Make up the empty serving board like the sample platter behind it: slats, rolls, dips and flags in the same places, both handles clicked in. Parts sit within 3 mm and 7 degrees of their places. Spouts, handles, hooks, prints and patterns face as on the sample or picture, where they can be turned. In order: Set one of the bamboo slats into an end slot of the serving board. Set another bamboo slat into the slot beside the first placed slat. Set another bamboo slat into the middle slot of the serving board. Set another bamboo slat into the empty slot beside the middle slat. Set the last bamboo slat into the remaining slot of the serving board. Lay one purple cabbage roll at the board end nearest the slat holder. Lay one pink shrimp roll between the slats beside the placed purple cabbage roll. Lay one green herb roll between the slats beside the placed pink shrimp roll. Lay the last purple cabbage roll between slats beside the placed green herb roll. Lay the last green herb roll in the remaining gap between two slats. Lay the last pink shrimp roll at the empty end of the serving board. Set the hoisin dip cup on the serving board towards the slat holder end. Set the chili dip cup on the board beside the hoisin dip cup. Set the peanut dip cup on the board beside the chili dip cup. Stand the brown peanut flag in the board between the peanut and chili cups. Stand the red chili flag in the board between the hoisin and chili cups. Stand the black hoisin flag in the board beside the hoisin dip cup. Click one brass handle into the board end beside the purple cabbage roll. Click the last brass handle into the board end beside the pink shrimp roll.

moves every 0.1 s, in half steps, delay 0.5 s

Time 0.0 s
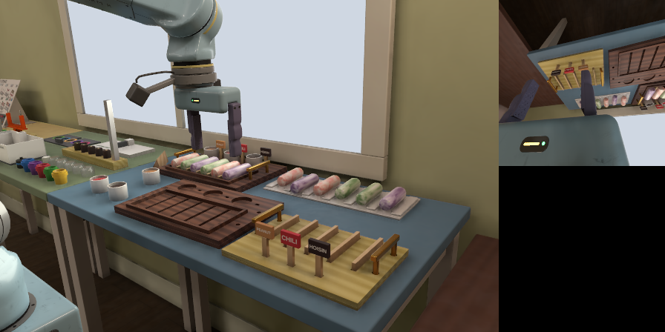C518 R476544406500600500425500566072e396474404

hold
B500496500
B500484500
B500469500
B500456500
B500448500
B500445500
B500448501
B500456501
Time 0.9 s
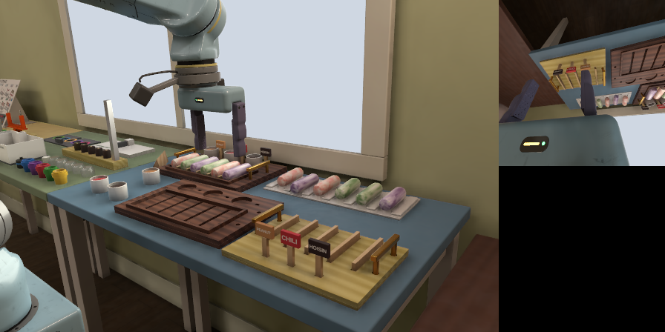C518 R479544404500600500425500566072e398474402

B500467500
B500482500
hold
hold
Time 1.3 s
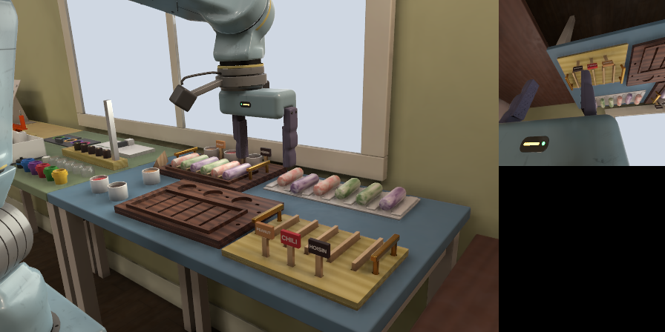C518 R498544386500600500425499566072e419474384

hold
hold
hold
hold
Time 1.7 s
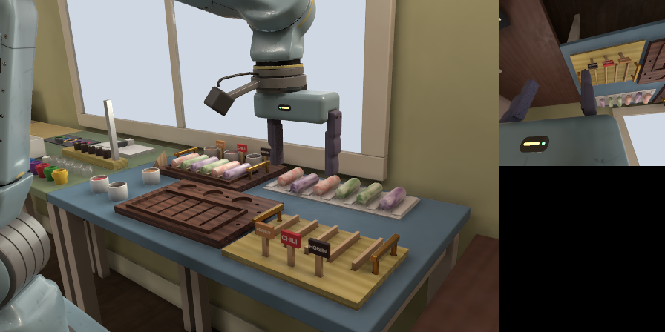C518 R506544380500600500425499566072e426474378

R506502505501512501460
R513506512503526503460
R522510520504542504460
R528514526504556504461
R534518531504568507500
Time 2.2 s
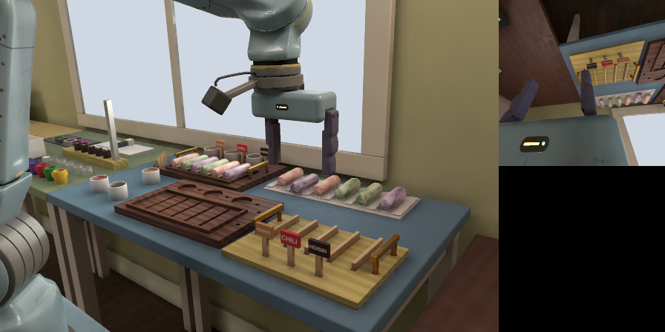C518 R505544381500600500425500566072e425474378

R537518534506574508500
R538518536507576507500
R537520534507574507500
R538522533507574507500
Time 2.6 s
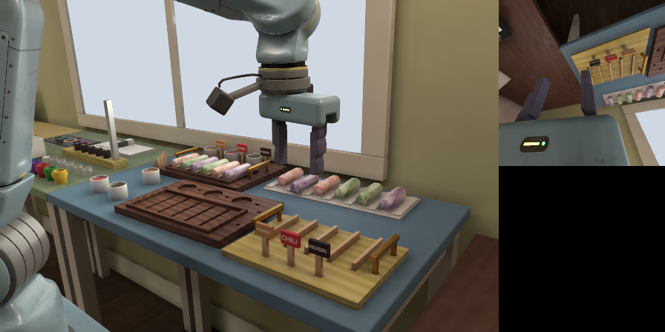C518 R508545383498600502439497579045e429475379

R539520534507574507500
R538520536507574507500
R539522534506574505500
R538524533506574505500
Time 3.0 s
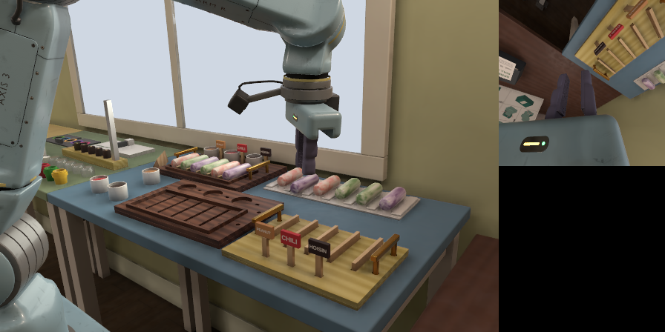C518 R515549390495600508489491599020e438478381

R539524534507574507500
R539526534507576507500
R539526534507576507500
R538526533507574507500
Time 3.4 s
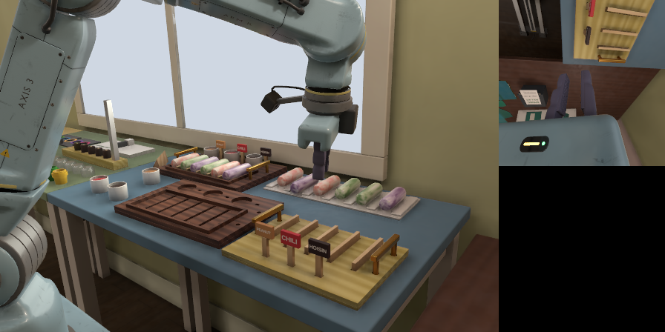C518 R525554399497599517550487585020e448482386

R541530533507574507500
R541532533506574505500
R539534531506574505500
R538540530506574505500
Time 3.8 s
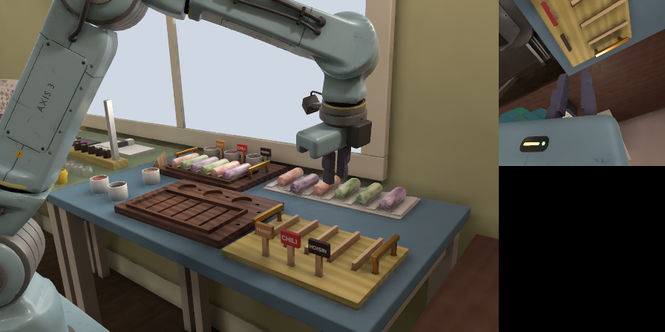C518 R532559406502598521586488550020e453485390

R538546530507572507500
R532550527507560504500e524530533
R523550519506546503500
R513540509503528503500
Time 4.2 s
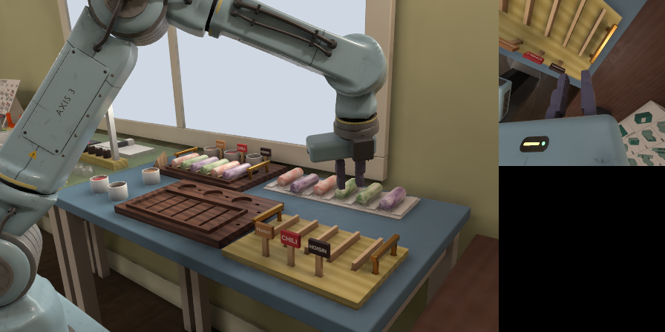C518 R542567414510597522599493488020e460492400

R506528505500512500500
R501514501
R500504500500500500500
hold
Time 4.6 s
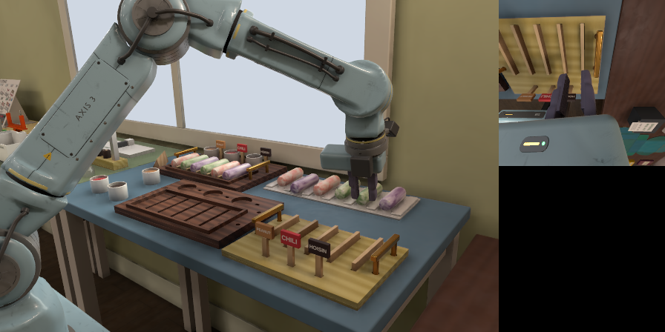C518 R549576420515597521584498445020e464497407

hold
R500512500
R501528499
R504548498501502501500
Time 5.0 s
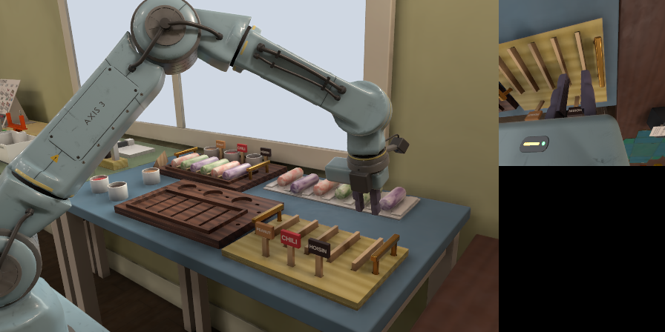C518 R551582422517597519576500435020e467500410

R504560498
R504558498
R503548500503502500500
R501536501
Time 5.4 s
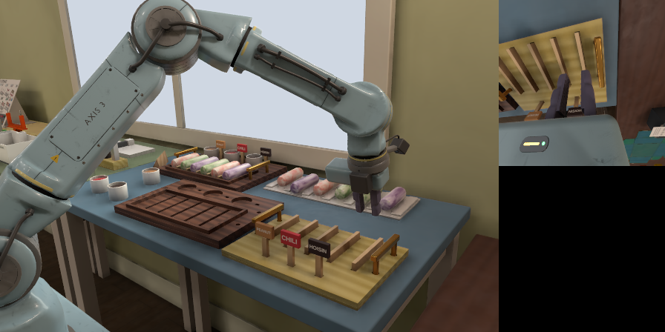C518 R551583421517597519576500435020e467501410

R499528501500500500500
R497522503
R496516504
R497510503
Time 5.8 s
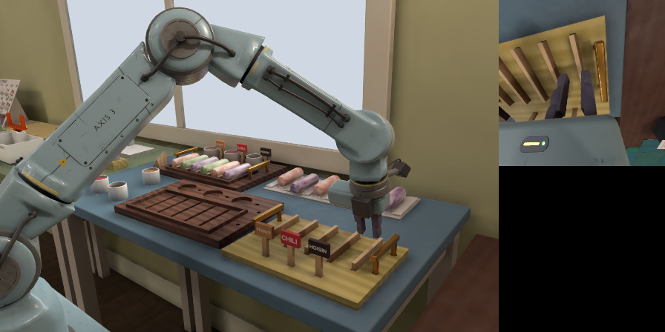C518 R552596421517597520575501434020e473506411

hold
hold
hold
R500500500500500500480
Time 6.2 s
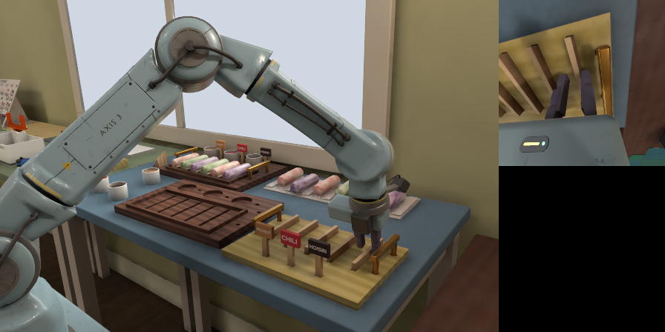C518 R551602422517596521575501433020e474508411

hold
hold
hold
hold
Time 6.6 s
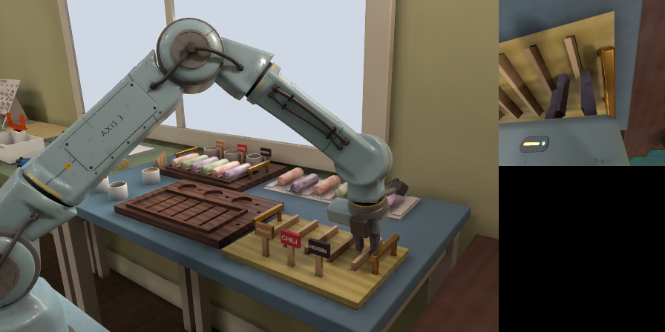C518 R551603422517596521575501433020e474509411

hold
R500492500
R500476500
R496462502
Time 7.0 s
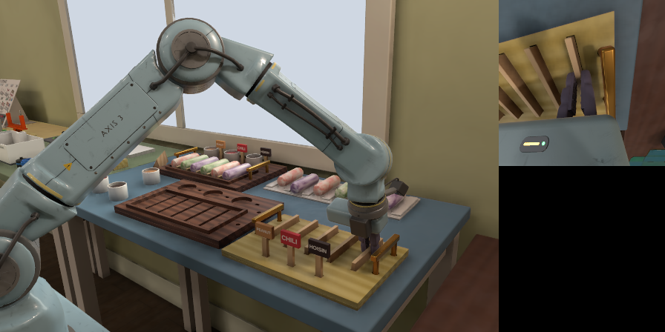C518 R551603422517596521575501433007e474509411

R486454509
R470452521
R445454539499498501500
R427460549
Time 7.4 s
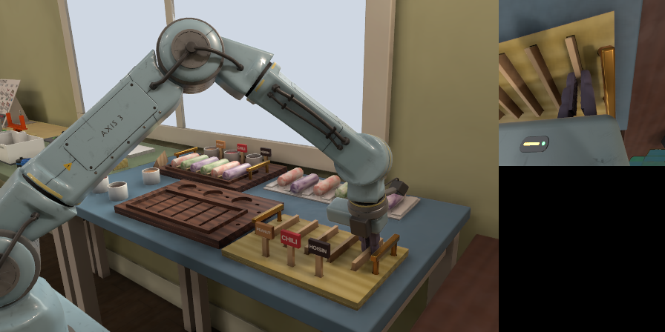C518 R551602422517596521575501433007e474508411

R418466555499498501500
R416474558499498501500
R414480560
R411484560499498501500e432466511
